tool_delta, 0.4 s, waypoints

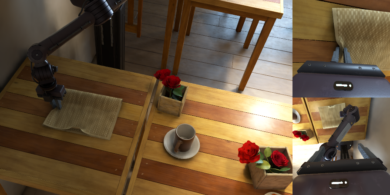R -254 574 990, 0 100 0, -97 0 23, 110. L -329 1088 867, 10 100 -2, 97 -10 -20, 13. Camera 1892, 5 76 65, 100 -6 0

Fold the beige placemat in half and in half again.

R501501500500500500500 L501507504500500500494
